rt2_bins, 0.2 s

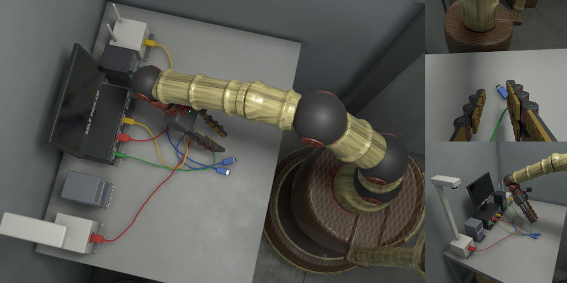R 471 38 103, -67 12 -74, 1 99 15, 34. Camera 393 317 1491, 6 -19 -98, -94 -33 0

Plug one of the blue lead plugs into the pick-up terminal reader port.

0 119 134 124 129 128 157 189
